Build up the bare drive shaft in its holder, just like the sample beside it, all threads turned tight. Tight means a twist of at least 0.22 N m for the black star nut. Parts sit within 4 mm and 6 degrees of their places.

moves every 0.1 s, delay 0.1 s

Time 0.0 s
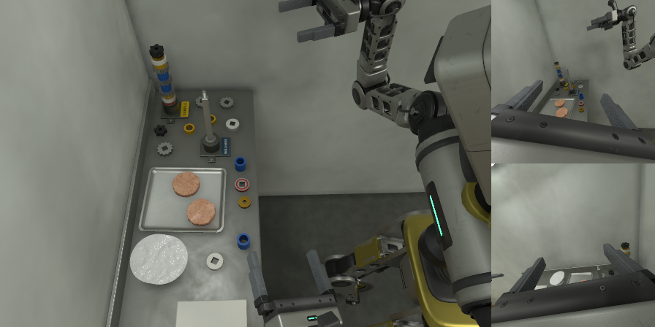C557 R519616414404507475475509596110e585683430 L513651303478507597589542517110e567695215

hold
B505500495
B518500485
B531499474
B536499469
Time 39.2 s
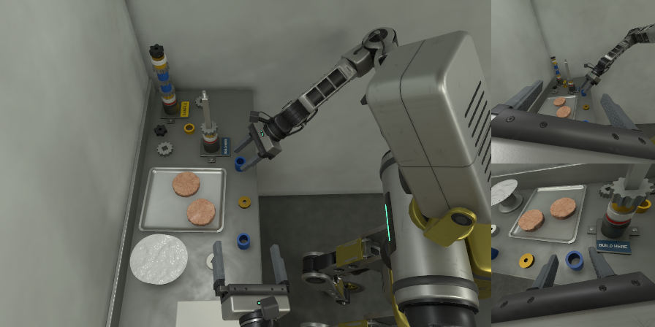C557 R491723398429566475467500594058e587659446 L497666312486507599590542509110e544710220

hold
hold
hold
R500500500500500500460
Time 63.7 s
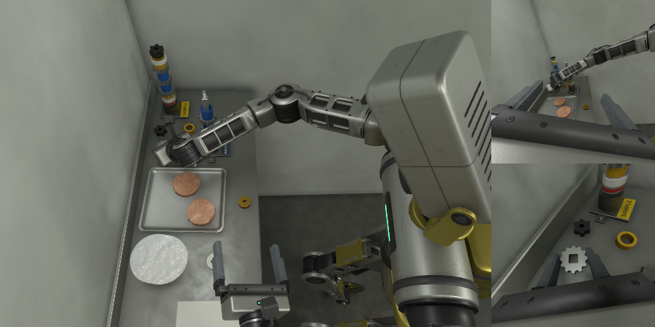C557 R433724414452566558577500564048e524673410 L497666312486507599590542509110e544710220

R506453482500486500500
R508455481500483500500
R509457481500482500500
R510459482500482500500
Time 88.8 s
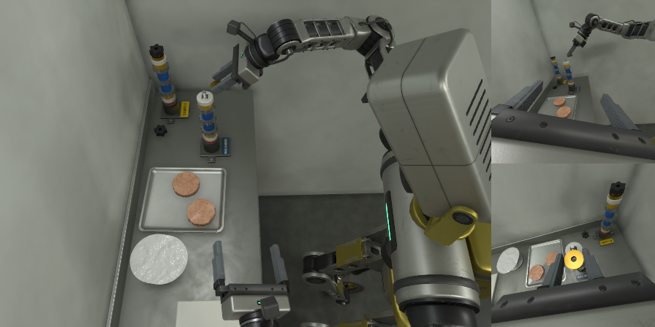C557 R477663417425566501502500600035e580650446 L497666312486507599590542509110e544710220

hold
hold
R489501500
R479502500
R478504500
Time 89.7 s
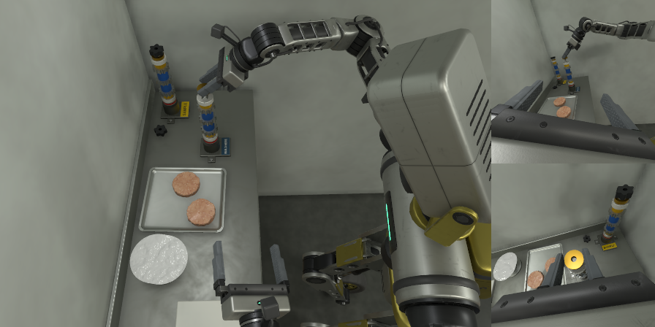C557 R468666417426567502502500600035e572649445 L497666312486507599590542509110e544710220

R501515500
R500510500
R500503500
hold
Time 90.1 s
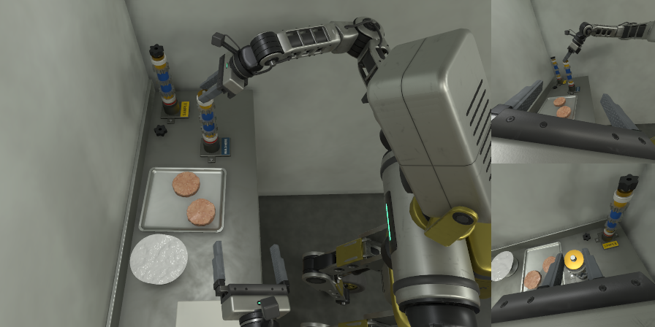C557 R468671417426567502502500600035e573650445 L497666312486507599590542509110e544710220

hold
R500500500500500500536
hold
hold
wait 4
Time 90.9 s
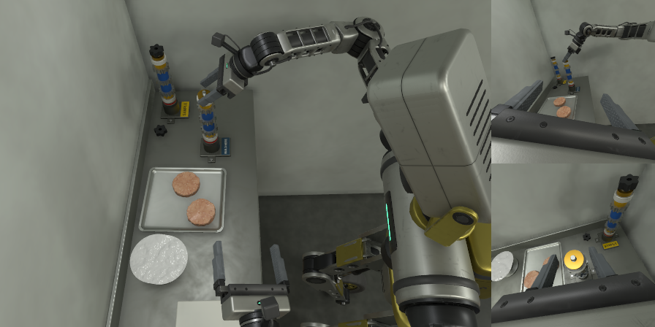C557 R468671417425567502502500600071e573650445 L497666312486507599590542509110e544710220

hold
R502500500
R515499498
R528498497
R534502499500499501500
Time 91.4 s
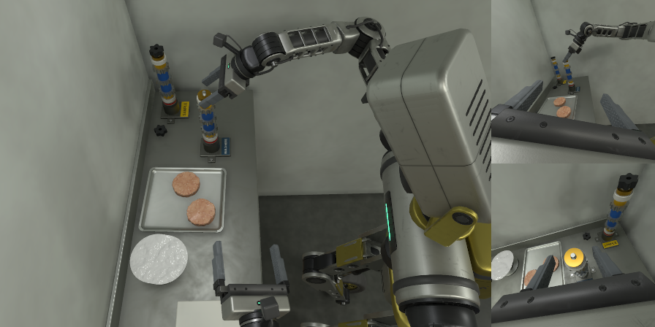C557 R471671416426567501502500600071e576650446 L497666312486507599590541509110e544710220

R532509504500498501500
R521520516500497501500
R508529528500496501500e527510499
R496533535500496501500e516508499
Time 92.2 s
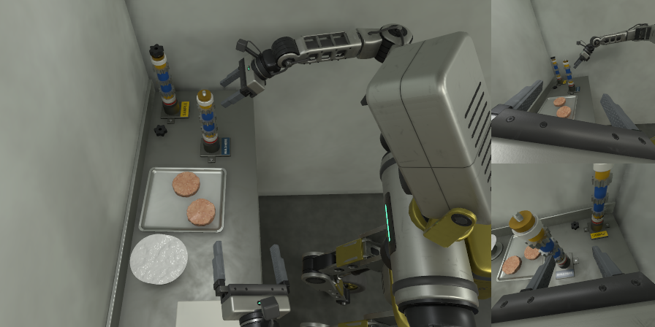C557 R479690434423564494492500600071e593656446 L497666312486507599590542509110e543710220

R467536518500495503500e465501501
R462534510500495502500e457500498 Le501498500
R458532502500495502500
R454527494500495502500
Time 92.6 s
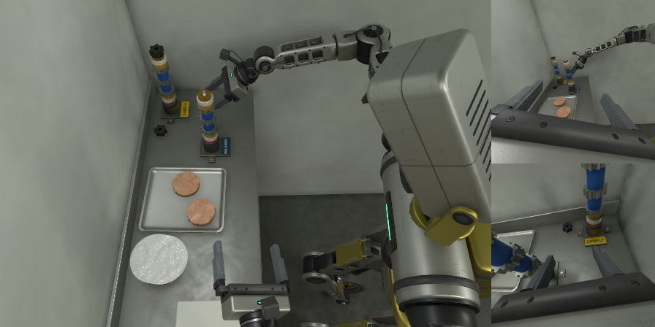C557 R467704442422561488486500599071e578656446 L497666312486507599590542509110e544710220

R453523486500496502500
R452517479500496502500
R452512476500496502500
R457506476
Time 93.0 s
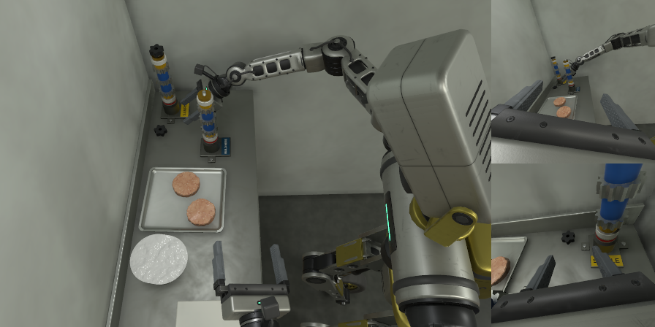C557 R445716438421558482478500598071e557662441 L497666312486507599590542509110e544710220

R465501479499498501500
R479498487
R493500495500500500500
hold
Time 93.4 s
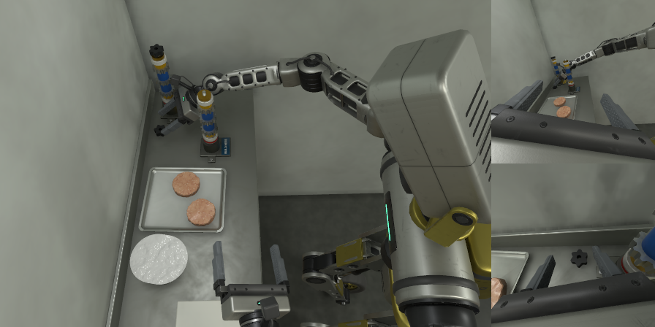C557 R431718431420557479475500597071e543667432 L497666312486507599590542509110e544710220

hold
R494511499
R489522498
R490526496
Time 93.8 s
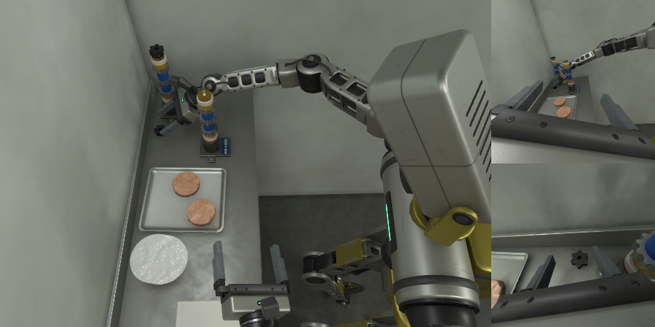C557 R430718430420557480476500597071e542668431 L497666312486507599590542509110e544710220

R494521498
R498512500
R500505500
hold
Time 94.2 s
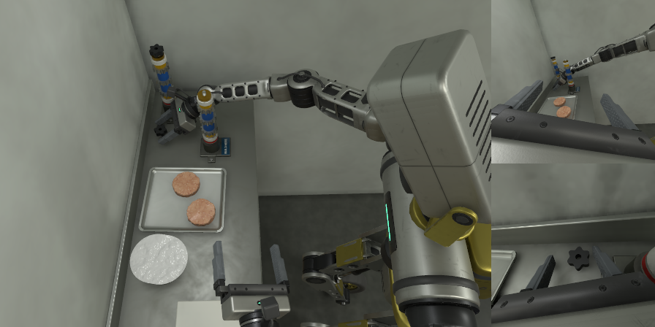C557 R426728429421557480475500597071e537675425 L497666312486507599590542509110e544710220

R500500500
hold
R500500500500500500460
R500500500500500500460
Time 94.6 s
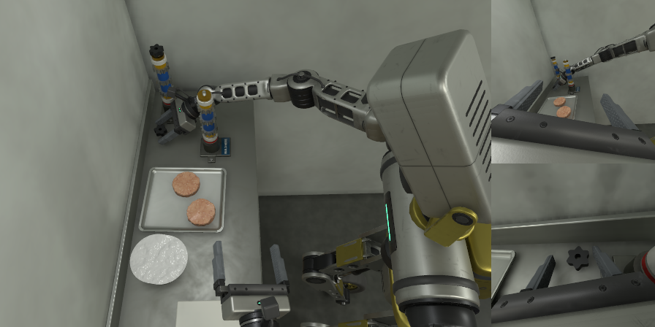C557 R426729429420557480475500597071e537675425 L497666312486507599590542509110e544710220

R500500500500500500460
R500500500500500500462
R501498501
R508488504
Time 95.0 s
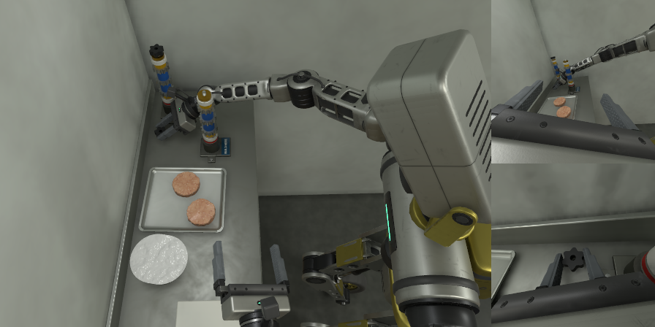C557 R426728429420557480475500597038e537675425 L497666312486507599590542509110e544710220

R517477509
R526469516
R531466520500499500500
R534463520500498500500
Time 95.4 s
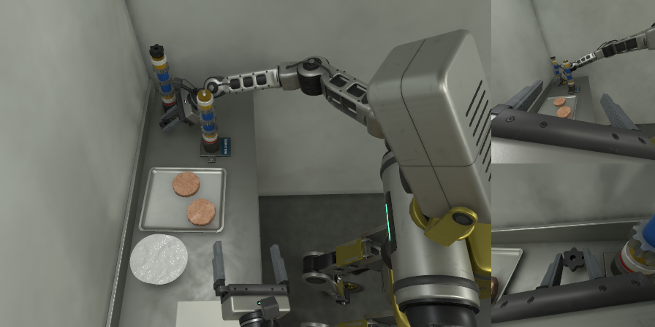C557 R433720433420557480476500597038e545668433 L497666312487507599590542509110e544710220

R534462518
R534461513499498500500
R533460509
R532458504500498500500
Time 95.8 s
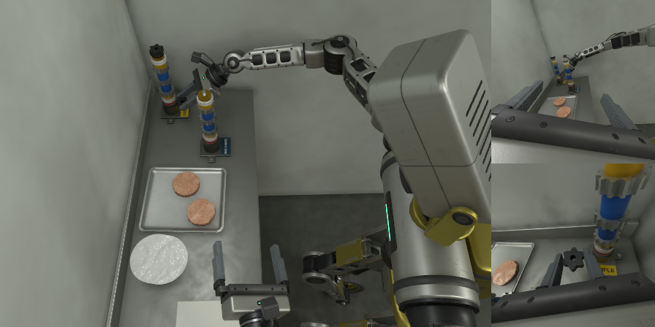C557 R446706441420557479474499597038e562660443 L497666312487507599590542509110e544710220

R531456499500498500500
R529455495500498500500
R527455491500498500500
R524455486500498499500
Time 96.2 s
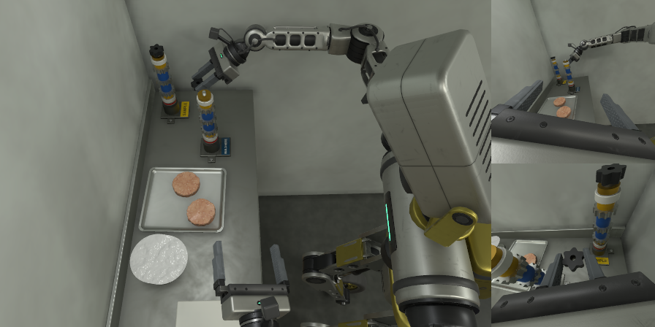C557 R462685441421557477471499596038e577654446 L497666312487507599590542509110e544710220

R521455481499498500500
R517457474499498500500
R513463470
R508478469500499500500
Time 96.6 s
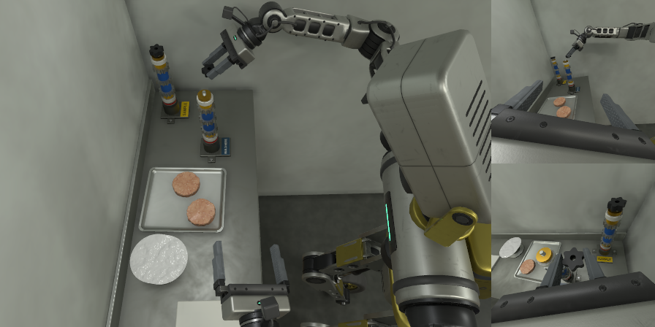C557 R472666433422557475469500595038e584653446 L497666312487507599590542509110e544710220

R505494472
R509505479500499500500
R515510487
R512507494
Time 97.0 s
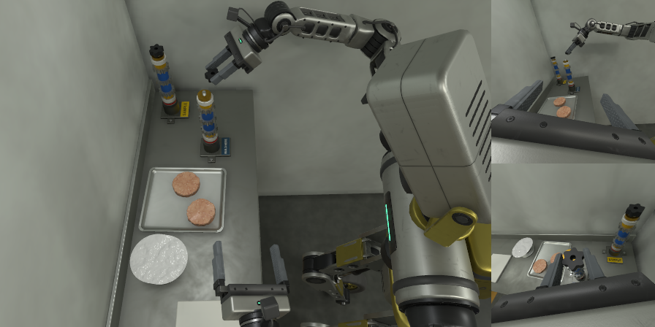C557 R474660422422557474468500595038e586652446 L497666312486507599590542509110e544710220

hold
hold
hold
R488501496
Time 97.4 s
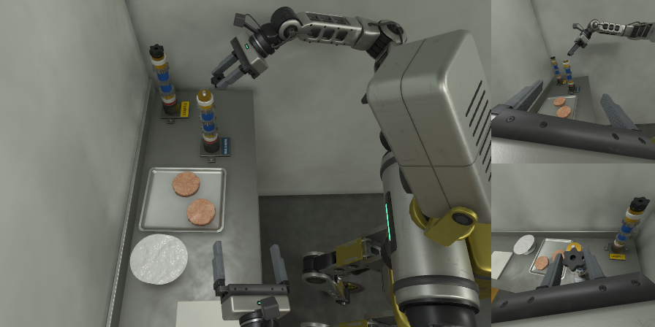C557 R478663420422557474468500595038e589653446 L497666312486507599590542509110e544710220

R477502492
R475505491
R481506494
R490506497
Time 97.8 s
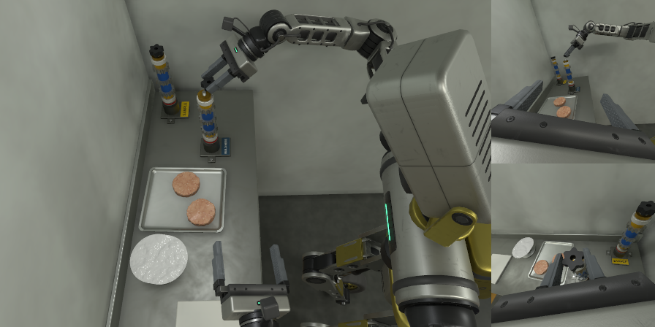C557 R471664417423557474468500595038e581652446 L497666312486507599590542509110e544710220

R497506499
R500506500
R500506500
hold
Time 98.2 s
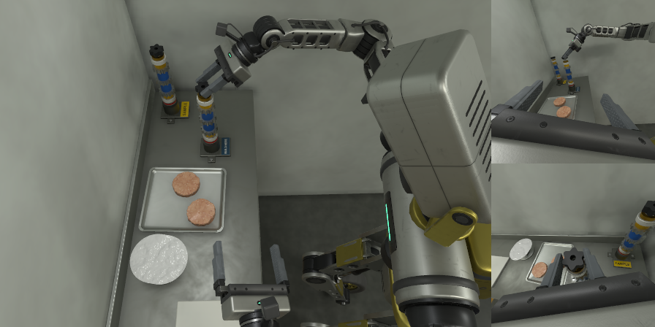C557 R468666416422557474468500595038e579652446 L497666312486507599590542509110e544710220

hold
R499503501501508500500
R499503501501516500500
R499503501501519500500
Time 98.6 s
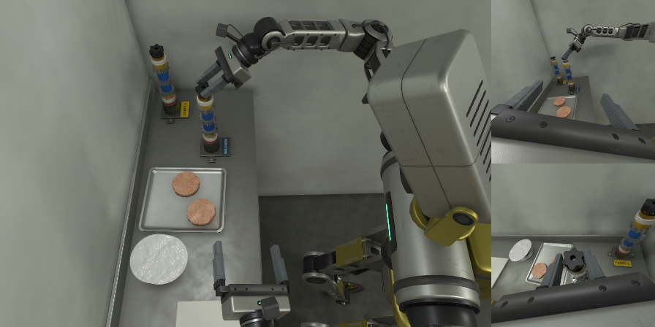C557 R468667416422557475469501595038e579652446 L497666312486507599590542509110e544710220

R499503502501519500500
R500503502501519500500
R500503502501520500500
R499502502500520500500
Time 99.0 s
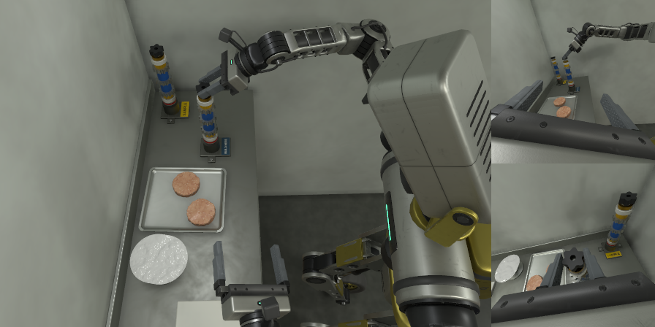C557 R468667417418557500500500600038e577652446 L497666312486507599590542509110e544710220

R499502502500520500500
R500502502501520500500
R500502502501519500500e477495494
R500502502500519499500
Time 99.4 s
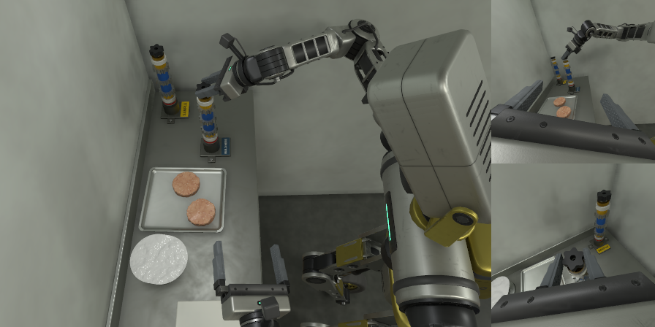C557 R468667417421557524529500596038e569651445 L497666312486507599590542509110e544710220

R500501502500519500500
R500501501501512500500
hold
hold
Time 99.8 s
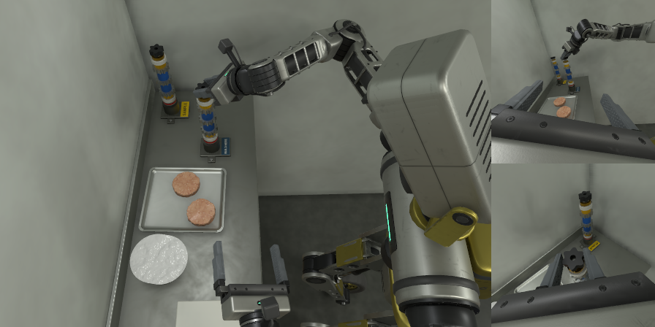C557 R468667418429557542551500586038e560649442 L497666312486507599590542509110e544710220

R500501501500500500518
hold
hold
R500500500
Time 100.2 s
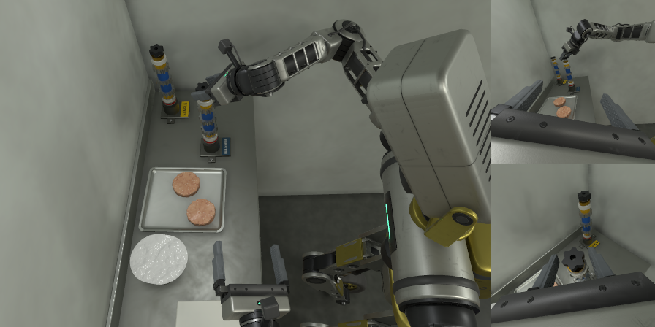C557 R468667418429557542551501586056e560649442 L497666312486507599590542509110e544710220

R500499500501500499500
R500492499501499497500
R500484499500498494500
R501486499500495489500
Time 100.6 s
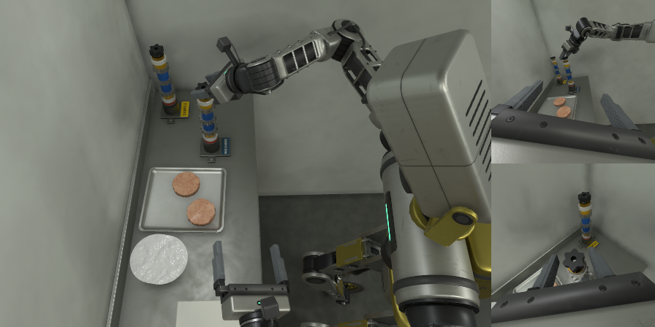C557 R468665418431559542551498586056e559649442 L497666312486507599590542509110e544710220

R501492500500493485500
R501494500500492483500
R501495499500491483500e491487494
R501496499499491484500
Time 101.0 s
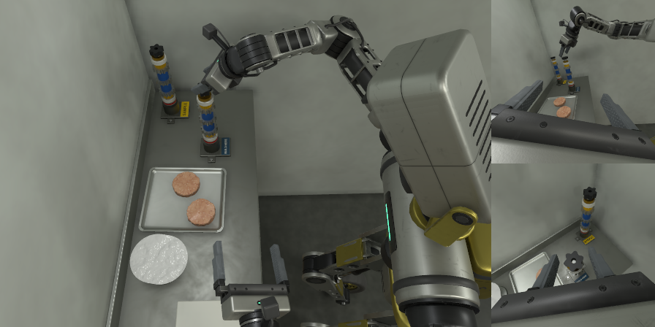C557 R469661418442573535539488591056e556645440 L497666312486507599590542509110e544710220

R501495500499491484500
R500496500499490484500
R500496499498490485500
R500499500497490485500
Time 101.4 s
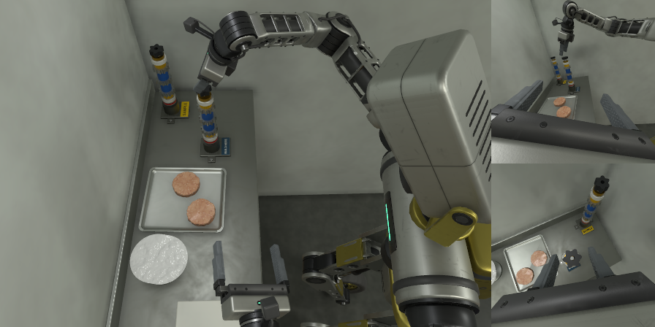C557 R469659417457586526522482596056e551640436 L497666312486507599590542509110e544710220

R499502501497490486500
R499505501497489486500
R500507500496489486500
R501508499496489486500
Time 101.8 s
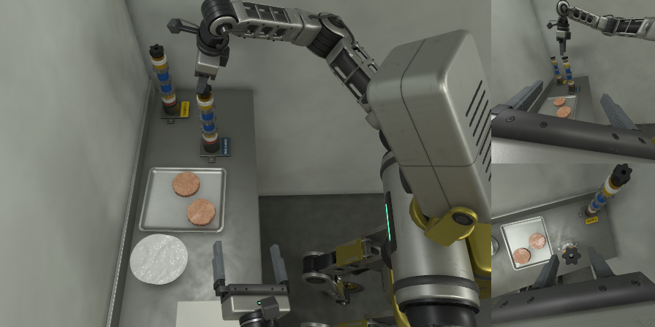C557 R469660418474595516502484599056e545638433 L497666312486507599590542509110e544710220

R502508499495488487500
R503509499494488487500
R502510499494489488500e490494490
R501513499496491491500e493496493
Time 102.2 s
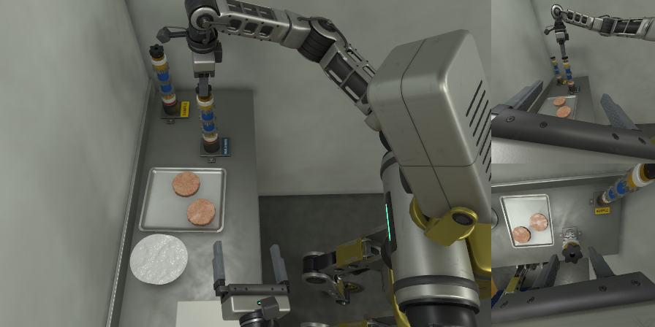C557 R470664417492600504482494598056e540638428 L497666312486507599590542509110e544710220

R501514499497494494500
R501511499
hold
R500500501500500500500
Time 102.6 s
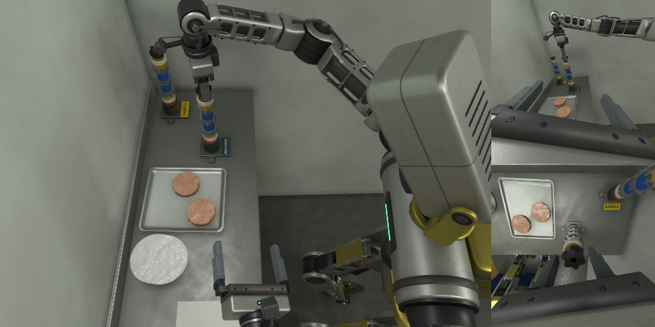C557 R470669417500600500475500597056e538638426 L497666312486507599590542509110e544710220

hold
R500500500
R500500500500497500496
R500500500500481500500
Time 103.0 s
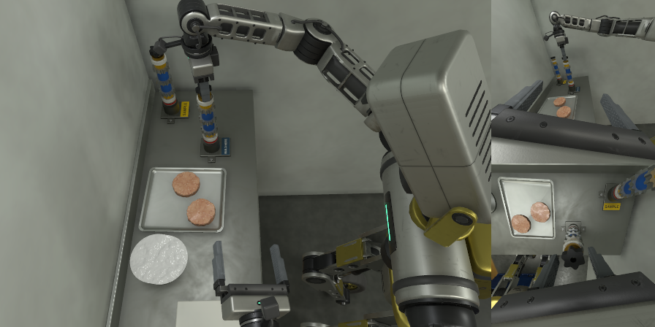C557 R470669417500600500474500597056e538638426 L497666312486507599590542509110e544710220

R500500500500463500500
R500500500500455500500
R500500500500454500500
R500500500500454500500
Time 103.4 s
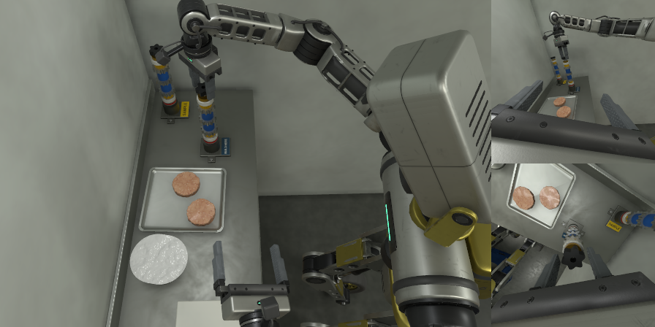C557 R470669417500600500428500569052e537638426 L497666312486507599590542509110e544710220

R500500500500454500500
R500500500500454500500e502496500
R500500500500454500500
R500500500500454500500e502495500
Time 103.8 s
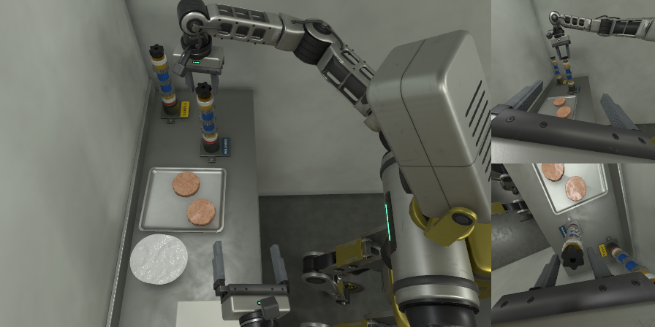C557 R470669417500600500400500507052e537638426 L497666312486507599590542509110e544710220

R500501500500454500500
R500500500500454500500
R500500500500457500500
R500500500500473500500
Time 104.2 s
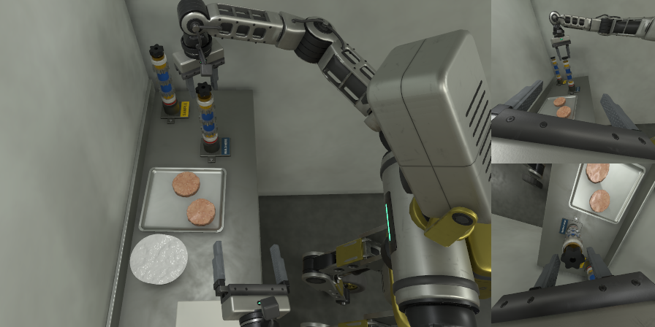C557 R470669417500600500418500442052e538637426 L497666312486507599590542509110e544710220

R500500500500490500500
hold
hold
R500500500500500500460
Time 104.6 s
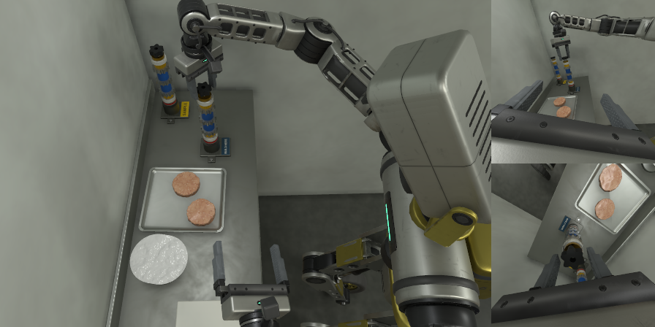C557 R470669417500600500429500429052e538637426 L497666312486507599590542509110e544710220

R500500500500500500460
R500500500500500500460
R500500499500501500490
R500500499500504500490
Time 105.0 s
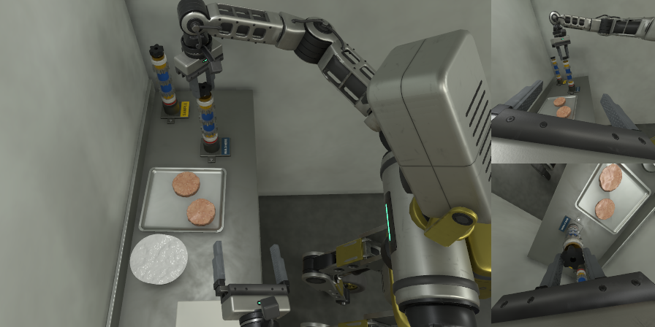C557 R470669417500600500429500429039e538637426 L497666312486507599590542509110e544710220

R500500500500521500490
R500500500500541500500
R500500500500550500500
R500500500500552500500
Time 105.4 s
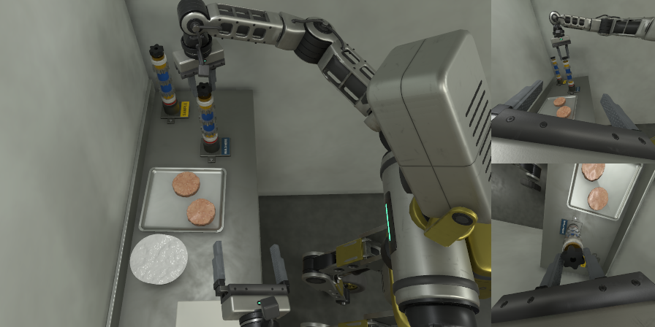C557 R470669417500600500407500464039e538637426 L497666312486507599590542509110e544710220

R500500500500552500500
R500500500500552500500
R500500500500552500500e501496500
R500500500500551500500
